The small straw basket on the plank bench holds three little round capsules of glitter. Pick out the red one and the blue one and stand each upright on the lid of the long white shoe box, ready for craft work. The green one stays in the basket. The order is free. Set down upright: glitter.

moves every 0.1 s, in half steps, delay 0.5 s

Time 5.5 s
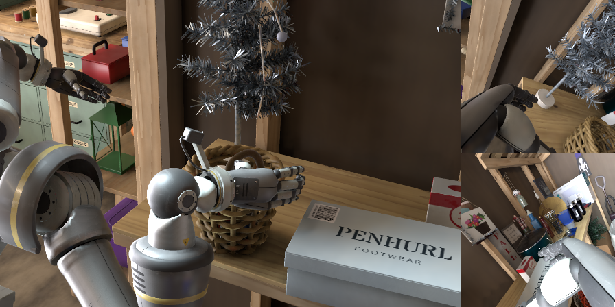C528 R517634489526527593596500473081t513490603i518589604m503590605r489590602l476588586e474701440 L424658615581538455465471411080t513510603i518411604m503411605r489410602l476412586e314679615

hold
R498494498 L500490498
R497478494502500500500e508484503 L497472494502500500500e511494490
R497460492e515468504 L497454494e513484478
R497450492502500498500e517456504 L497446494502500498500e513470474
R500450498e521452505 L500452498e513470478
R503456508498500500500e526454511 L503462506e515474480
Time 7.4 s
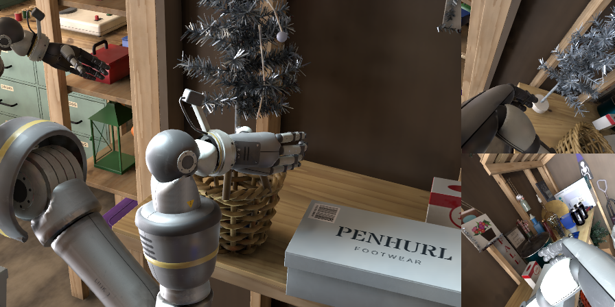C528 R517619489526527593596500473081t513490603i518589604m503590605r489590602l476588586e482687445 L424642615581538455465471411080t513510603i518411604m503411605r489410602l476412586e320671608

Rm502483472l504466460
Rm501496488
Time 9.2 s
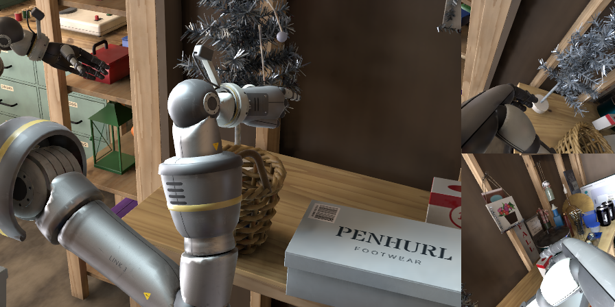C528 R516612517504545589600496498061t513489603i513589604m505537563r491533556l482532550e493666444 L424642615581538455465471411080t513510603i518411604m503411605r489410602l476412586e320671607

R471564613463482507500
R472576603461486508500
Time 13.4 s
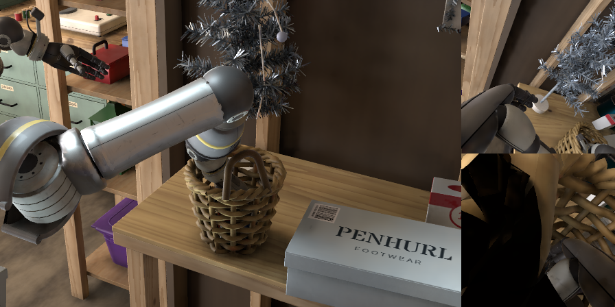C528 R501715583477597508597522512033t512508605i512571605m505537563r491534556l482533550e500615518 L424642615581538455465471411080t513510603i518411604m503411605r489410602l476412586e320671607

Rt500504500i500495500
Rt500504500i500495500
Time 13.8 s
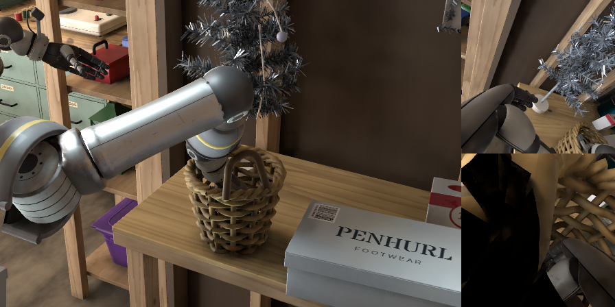C528 R501715583477597508597522512027t512512605i512566605m505537563r491534556l482533550e500615518 L424642615581538455465471411080t513510603i518411604m503411605r489410602l476412586e320671607

Rt501509498i501491498m500500497r500500497l500500498
Rl501500498
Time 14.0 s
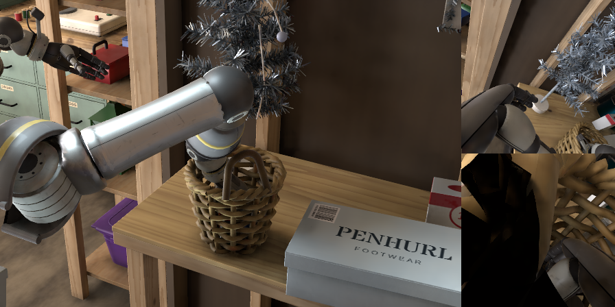C528 R501715583477597508597522512023t512514605i512563605m505537562r491534556l482533550e500615518 L424642615581538455465471411080t513510603i518411604m503411605r489410602l476412586e320671607

Rt500509499i501491499m500500497l501500498
Rt500509499m500500497r500500498l501500498
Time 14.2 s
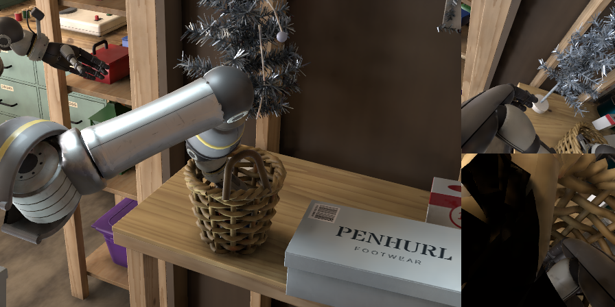C528 R501715583477597508597522512023t512514605i512562606m505537562r491534556l482533550e500615518 L424642615581538455465471411080t513510603i518411604m503411605r489410602l476412586e320671607

Rt500507499i501493499r500500498
Rt500505499i501495499m500500497r500500498l500500498
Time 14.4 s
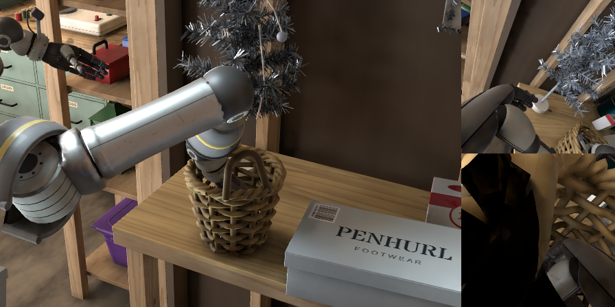C528 R501715583477597508597522512021t513515604i513562605m505537561r491534555l482533549e500615518 L424642615581538455465471411080t513510603i518411604m503411605r489410602l476412586e320671607

R500498500r500500498
R501480496i500495499l500501499
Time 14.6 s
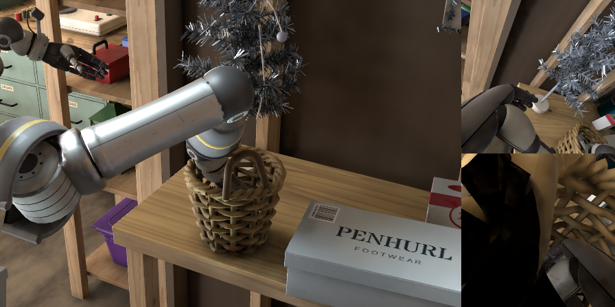C528 R501715583477597508597522512021t513516604i513561605m505537559r492534553l482533548e500615518 L424642615581538455465471411080t513510603i518411604m503411605r489410602l476412586e320671607

R505454489r500501499l500501499
R510424484
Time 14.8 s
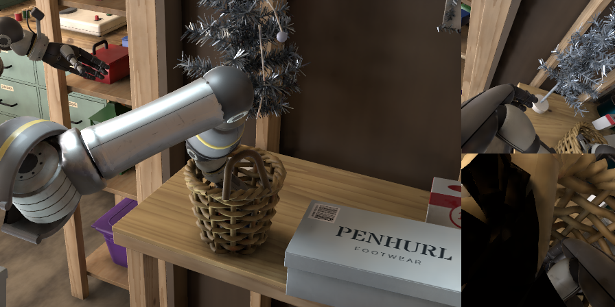C528 R501715583477597508597522512021t513516604i513561605m505537557r492534552l483533547e500615518 L424642615581538455465471411080t513510603i518411604m503411605r489410602l476412586e320671607

R512404482
R512390482500498500500
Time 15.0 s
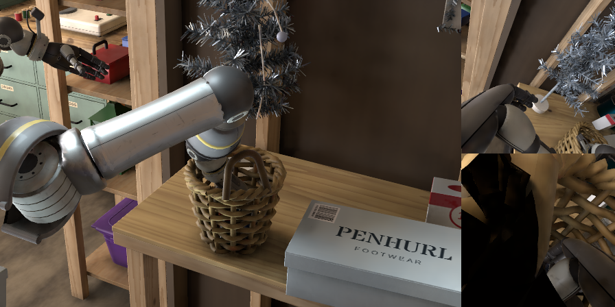C528 R501714583477597508597522512021t513516604i513561605m505537556r492534551l482533546e500615518 L425643615581538455465471411080t513510603i518411604m503411605r489410602l476412586e320671607

R514384484500494500500
R520378487500486500500
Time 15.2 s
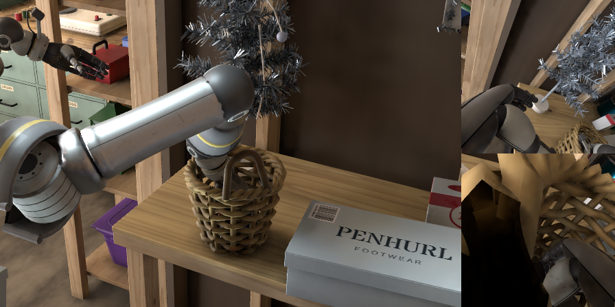C528 R502710582477597508597522512021t513516604i513561605m505537556r492534550l482534545e500612515 L425643615581538455465471411080t513510603i518411604m503411605r489410602l476412586e320671607

R527376490498478500500
R545382488500472498500
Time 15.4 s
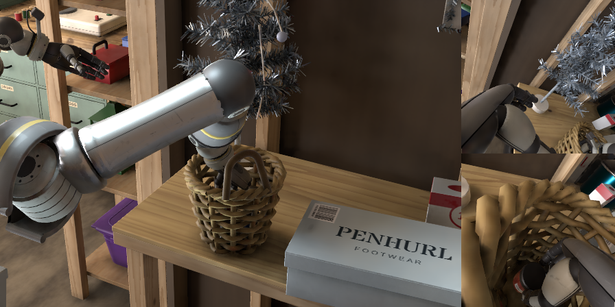C528 R503697580477597508597522512021t513516604i512561605m505537556r492535550l482534545e500607509 L424642615581538455465471411080t513510603i518411604m503411605r489410602l476412586e320671607

R564398481500470498500
R589432469500470500500
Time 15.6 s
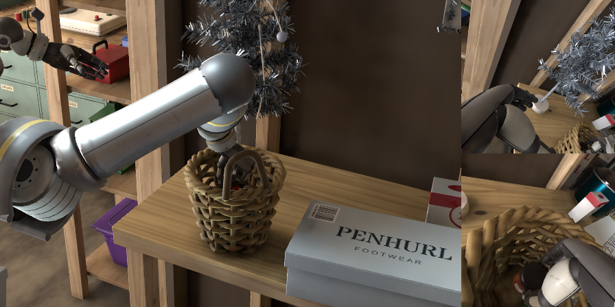C528 R505684578477597508596521515021t513516604i512561605m505537556r492535550l482534545e499602502 L424642615581538455465471411080t513510603i518411604m503411605r489410602l476412586e320671607

R610464460500470500500
R621490453500470498500
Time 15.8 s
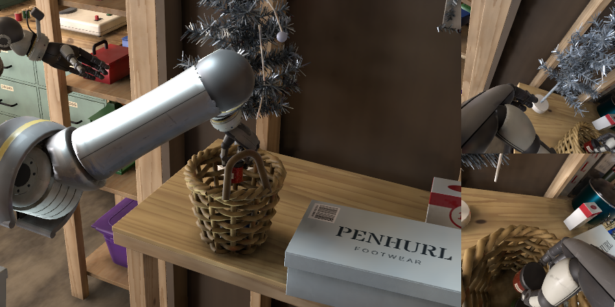C528 R507674577477597506595521522021t513516604i512561605m505537556r492535550l482534545e498599494 L424642615581538455465471411080t513510603i518411604m503411605r489410602l476412586e320671607

R621502453500470498500t500506499i501493499
R612524450500470498500t500507499i502492499r500501499
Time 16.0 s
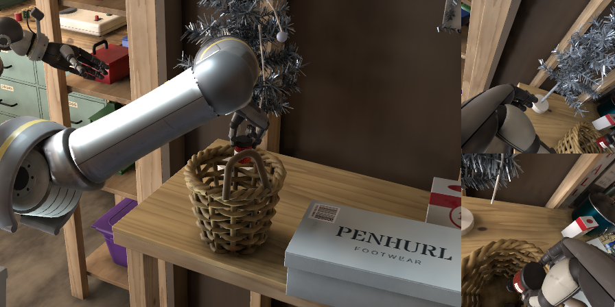C528 R514663575477597504592521532021t513516604i512561605m505537556r492535550l482534545e499599487 L424642615581538455465471411080t513510603i518411604m503411605r489410602l476412586e320671607

R602548447500470498500t500509499i502491498m500501499r500501498l500500499
R584576448500472498500t500510499i501490498m500501498
